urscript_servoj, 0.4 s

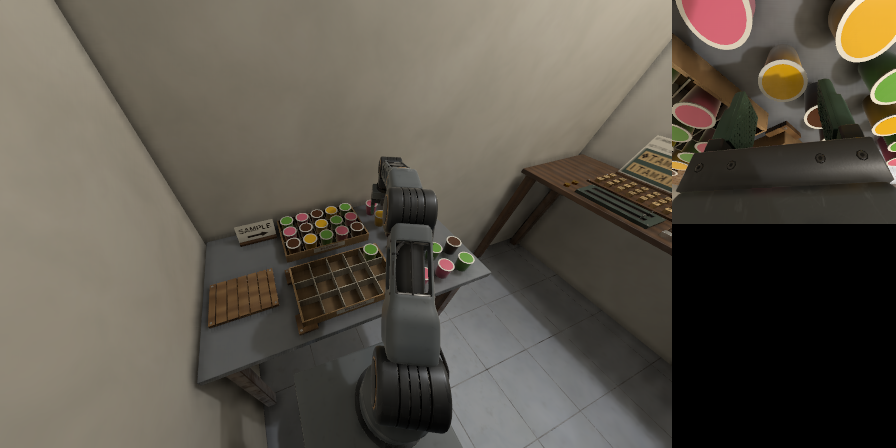R joints 24 52 59 0 69 -1, 606 -243 85, 0 0 -100, -40 -92 0, 64. Torso joints 430. Camera 18 141 662, 68 -22 -70, -31 -95 0
servoj([0.4192, 0.9097, 1.0226, 0.0020, 1.2053, -0.0108])
rq_move(82)
set_torso([0.430])

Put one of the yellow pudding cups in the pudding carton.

servoj([0.4191, 0.9407, 1.0353, 0.0023, 1.1622, -0.0111])
rq_move(90)
